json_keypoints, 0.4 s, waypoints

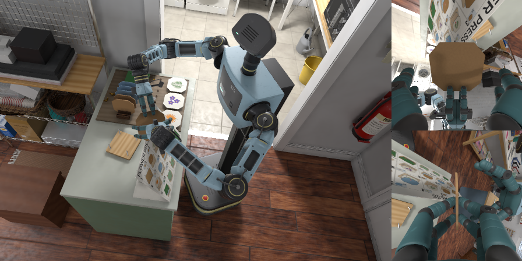R 476 -38 1220, 0 71 -71, 0 71 71, 0, tips 19 -7 130, 19 8 131, -19 8 131, -19 -7 131. L 476 38 1213, 0 -71 -70, 100 0 0, 112, tips 19 79 123, 19 -79 123, -19 -80 123, -19 80 123. Base. Camera 598 664 2142, -26 -50 -83, -94 34 9
{"right": {"points": [476.2, -122.9, 1305.1, 476.1, -45.3, 1213.0, 476.1, -31.1, 1227.1], "thumb": [18.5, -6.8, 130.5], "index": [18.6, 7.5, 130.9], "middle": [-18.6, 7.6, 130.7], "ring": [-18.6, -6.9, 130.7]}, "left": {"points": [476.0, 123.0, 1297.9, 541.5, 37.7, 1213.3, 409.8, 37.7, 1213.7], "thumb": [18.6, 79.0, 122.9], "index": [18.6, -79.5, 122.8], "middle": [-18.6, -79.6, 122.7], "ring": [-18.6, 79.5, 122.7]}, "base": [0.0, 0.0, 0.000]}

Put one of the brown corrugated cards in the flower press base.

{"right": {"points": [476.6, -123.2, 1304.9, 476.2, -45.4, 1213.0, 476.3, -31.3, 1227.2], "thumb": [18.5, 5.4, 124.3], "index": [18.6, -12.6, 119.5], "middle": [-18.6, -11.6, 120.2], "ring": [-18.6, 12.4, 120.2]}, "left": {"points": [477.7, 91.7, 1264.1, 542.6, 4.6, 1180.8, 410.9, 4.7, 1182.2], "thumb": [18.6, 79.1, 122.8], "index": [18.6, -79.7, 122.6], "middle": [-18.6, -79.7, 122.6], "ring": [-18.6, 79.7, 122.6]}, "base": [0.1, 0.3, 0.000]}
